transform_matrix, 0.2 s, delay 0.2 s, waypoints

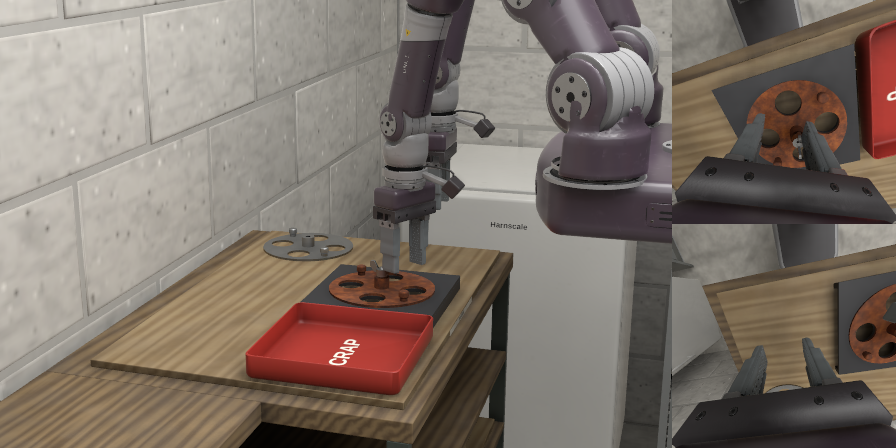R 362 -210 136, -1 0 -100, 0 100 0, 50. L 366 -7 85, 0 1 -100, 46 89 1, 52. Base. Camera -52 1535 601, 31 -91 -27, -95 -32 -1
right matrix: -1.000 -0.001 -0.009 0.362 -0.001 1.000 0.000 -0.210 0.009 0.000 -1.000 0.136; gripper: 0.050
left matrix: -0.887 0.462 -0.002 0.366 0.462 0.887 0.008 -0.007 0.006 0.006 -1.000 0.085; gripper: 0.052
base: 0.000 0.000 0.000

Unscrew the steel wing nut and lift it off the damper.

right matrix: -1.000 0.000 -0.001 0.363 0.000 1.000 0.000 -0.211 0.001 0.000 -1.000 0.136
left matrix: -0.883 0.469 -0.008 0.390 0.469 0.883 0.008 -0.042 0.011 0.004 -1.000 0.085
